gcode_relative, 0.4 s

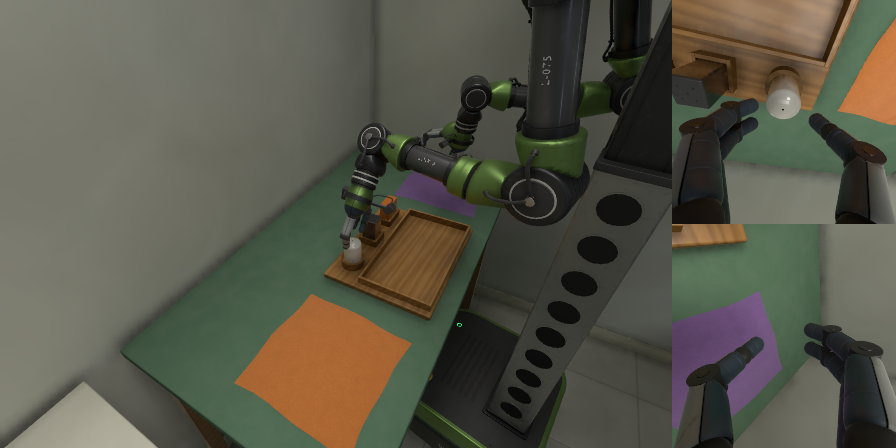R 369 -132 944, 72 0 -70, 70 0 72, 44, tips 0 -31 145, 12 30 147, -12 30 147. L 349 276 901, 17 4 -98, -26 97 -1, 56, tips 0 37 145, 12 -36 147, -12 -36 147. Base. Camera -86 803 1467, 54 -58 -61, -76 -65 -5

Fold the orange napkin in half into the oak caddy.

T1 G91 G1 X11.4 Y19.2 Z-0.6 A-0.1 B1.7 C-1.6 S34.4
T1 M100 (thumb) 0.0 3.4 0.1
T1 M100 (index) 0.0 -5.1 0.1
T1 M100 (middle) 0.0 -5.1 0.1
T2 G91 G1 X20.5 Y-8.7 Z4.9 A-4.3 B-0.1 C8.3 S31.5
T2 M100 (thumb) 0.0 -12.1 0.0
T2 M100 (index) 0.0 11.5 0.0
T2 M100 (middle) 0.0 11.9 0.0
